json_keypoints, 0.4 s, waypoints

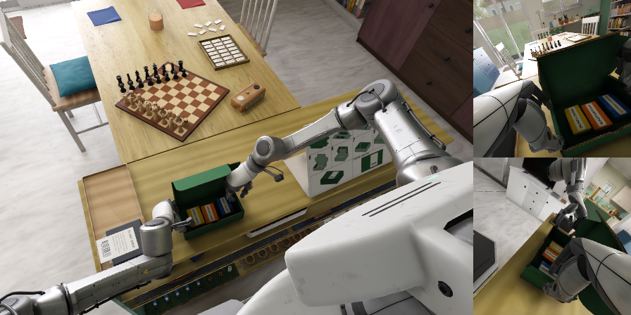R 504 -92 822, -4 0 -100, 3 100 0, 11, tips 15 31 134, 17 67 134, 7 48 71, -12 45 63. L 505 119 828, -1 -34 -94, -100 -3 2, 37, tips 13 -14 134, 16 -87 135, 7 -47 81, -11 -44 71. Base. Camera 73 176 1779, 50 -29 -82, -43 -90 6
{"right": {"points": [508.7, -92.0, 941.7, 503.5, -107.4, 821.9, 504.6, -76.8, 821.8], "thumb": [15.3, 30.8, 134.3], "index": [17.1, 67.1, 134.4], "middle": [6.8, 48.1, 70.7], "ring": [-11.6, 45.4, 63.0]}, "left": {"points": [506.0, 159.7, 940.5, 476.7, 117.9, 828.3, 533.9, 119.7, 827.2], "thumb": [12.5, -13.8, 134.0], "index": [16.1, -87.4, 135.2], "middle": [6.8, -47.0, 80.7], "ring": [-10.8, -43.8, 71.1]}, "base": [0.0, 0.0, 0.000]}

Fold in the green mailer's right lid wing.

{"right": {"points": [517.0, -153.7, 978.8, 513.2, -181.7, 858.9, 520.4, -126.2, 858.7], "thumb": [12.2, 13.0, 134.4], "index": [15.9, 87.8, 135.8], "middle": [6.8, 47.6, 79.5], "ring": [-10.8, 43.2, 70.8]}, "left": {"points": [506.6, 158.4, 929.6, 475.0, 116.6, 817.4, 536.2, 118.6, 816.2], "thumb": [12.4, -15.8, 134.2], "index": [16.4, -98.9, 135.2], "middle": [6.8, -46.9, 80.7], "ring": [-10.8, -43.8, 70.6]}, "base": [0.0, -0.1, 0.000]}
